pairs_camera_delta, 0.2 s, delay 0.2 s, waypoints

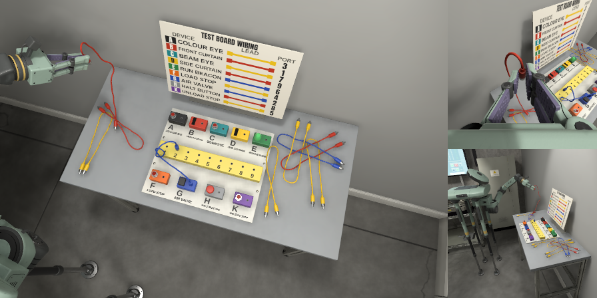R -400 -248 933, 67 -30 68, 61 75 -27, 13. Base. Camera 2020, -1 -34 -94

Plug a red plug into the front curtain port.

position x=+0 y=-14 z=-38 rotation rx=+1.9 ry=+2.1 rz=-0.7 grip=-4 | base forward=+0 left=+0 turn_left=+0.0
